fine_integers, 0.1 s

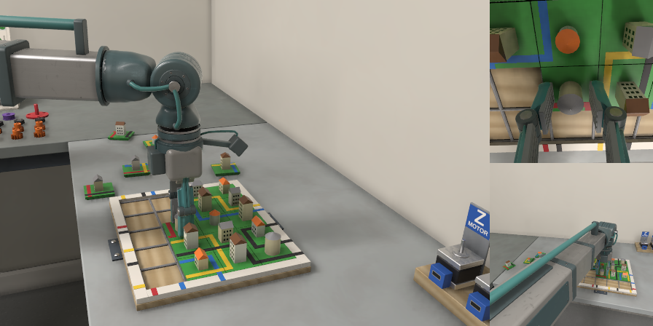R 668 -204 34, 0 0 -100, 1 -100 0, 36. Base. Camera 522 -851 404, 34 86 -38, 93 -35 2
66844,-20431,3449,-31396,-211,-38,3588,0,0,0

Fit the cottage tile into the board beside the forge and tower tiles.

66827,-20400,3587,-31398,-200,-21,3575,-17,1,0
